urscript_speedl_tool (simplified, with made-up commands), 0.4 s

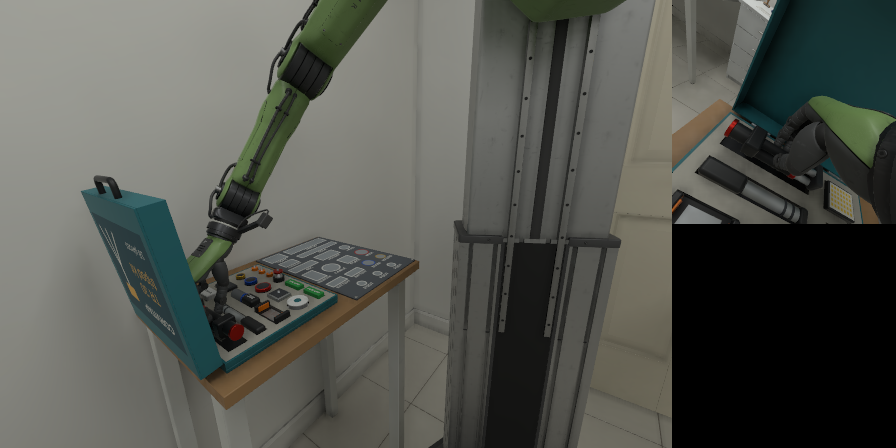R -252 300 503, 3 100 -3, -64 -1 -77, 8, tips 15 34 124, 24 57 125, 6 58 125, -10 42 57. Base. Camera 1159, -2 27 96, 100 6 0

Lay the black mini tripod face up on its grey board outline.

speedl(in_tool([0.003, -0.001, -0.082, 0.15, 0.13, -0.10]), a=5)
rq_move(255)
set_thumb([0.000, 0.000, 0.000])
set_index([0.000, 0.000, 0.000])
set_middle([0.000, 0.000, 0.000])
set_ring([0.000, 0.000, 0.000])
set_base([0.000, 0.000, 0.000])
